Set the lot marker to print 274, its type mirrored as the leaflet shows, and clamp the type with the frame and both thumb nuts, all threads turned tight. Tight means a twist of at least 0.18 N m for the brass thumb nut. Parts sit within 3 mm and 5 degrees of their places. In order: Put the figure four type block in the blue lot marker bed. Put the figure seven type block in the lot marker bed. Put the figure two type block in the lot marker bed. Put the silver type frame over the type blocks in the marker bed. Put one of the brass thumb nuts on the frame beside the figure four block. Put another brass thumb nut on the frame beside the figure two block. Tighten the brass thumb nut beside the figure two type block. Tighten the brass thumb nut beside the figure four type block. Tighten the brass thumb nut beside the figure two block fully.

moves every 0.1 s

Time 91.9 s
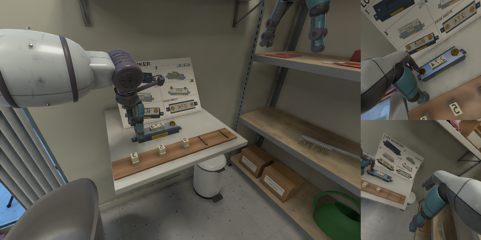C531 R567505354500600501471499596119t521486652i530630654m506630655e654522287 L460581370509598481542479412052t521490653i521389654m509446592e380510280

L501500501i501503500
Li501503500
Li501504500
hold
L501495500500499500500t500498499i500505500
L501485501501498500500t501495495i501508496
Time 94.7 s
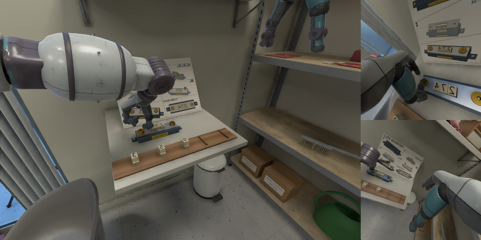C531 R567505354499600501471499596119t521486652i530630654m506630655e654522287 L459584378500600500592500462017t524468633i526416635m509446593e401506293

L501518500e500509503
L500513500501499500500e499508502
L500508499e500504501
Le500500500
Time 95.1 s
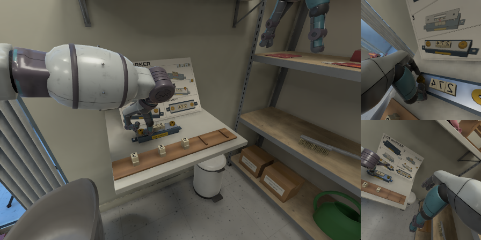C531 R567505354500600501471499596119t521486652i530630654m506630655e654522287 L459590378500600500593500462017t524468633i526416635m509445593e401509293

hold
hold
hold
Lt500497500i500503500
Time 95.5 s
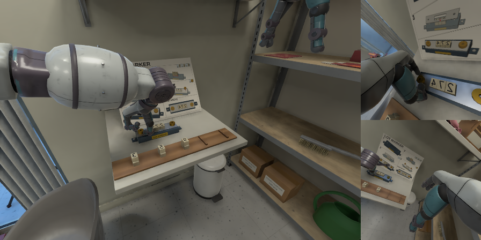C531 R567505354499600501471499596119t521486652i530630654m506630655e654522287 L459590378500600501593500462017t524468633i526416635m509446593e401509294

Lt500495500i500505500
hold
Lt500502500i501505500
Li501505500
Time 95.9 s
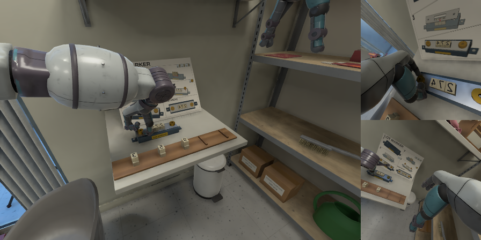C531 R567505354499600501471499596119t521486652i530630654m506630655e654522287 L459590378500600501593500462012t524465634i526421635m509446593e401509294

Li501505500
Lt500498499i500502499
Lt501491497i501506497m500500497
Lt501486495i502510494m500501496
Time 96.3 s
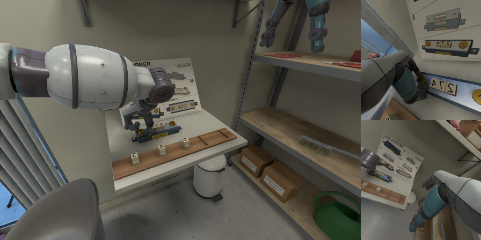C531 R567505354500600501471499596119t521486652i530630654m506630655e654522287 L459590378500600500593500462010t524465633i527424635m509445591e401509293

hold
Lt501487495i502513494m500500496
Lm500500496
Lm500500496
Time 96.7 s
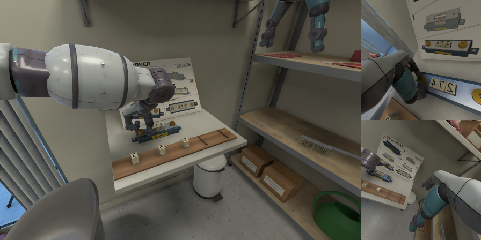C531 R567505354499600501471499596119t521486652i530630654m506630655e654522287 L459590378500600501593500462008t524463633i527424635m509446586e401509294

Lm500500496
hold
L500500501500502500500m500500496
L500500501500508500500
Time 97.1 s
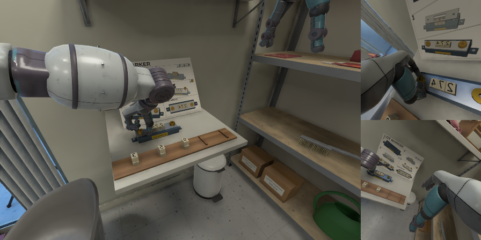C531 R567505354499600501471499596119t521486652i530630654m506630655e654522287 L459590378500600501592500461008t523463633i527424635m509446581e401509294

L500500501500514500500m500499497
L499500501500518500500t503487495i503514493
L499500500500519499500t502491497i502510496m500499498
L500500500500519499500t501495498i501506497m500499498e484496489
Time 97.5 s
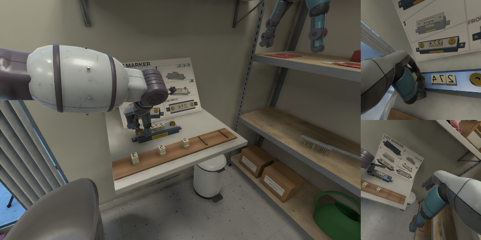C531 R567505354499600501471499596119t521486652i530630654m506630655e654522287 L458590378500600500580500440009t524463633i527424635m509445579e395509290

L500500501500519499500i501507497m500499499
L500500501500519500500
L500501501500518500500
L500501501500518500500
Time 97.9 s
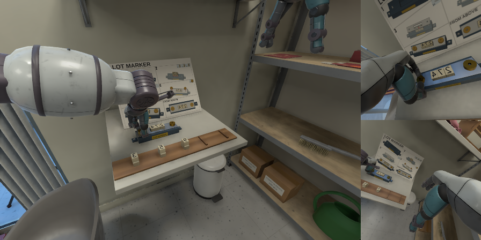C531 R567505354499600501471499596119t521486652i530630654m506630655e655522287 L458590379499600500562501421009t524464633i527424635m509444578e389508286

L500500500500519499500e483502488
L500500500500519499500t501493497i501509496
L500500501500519499500t501492497i501510495
L501500501500519499500t501490497i502511495
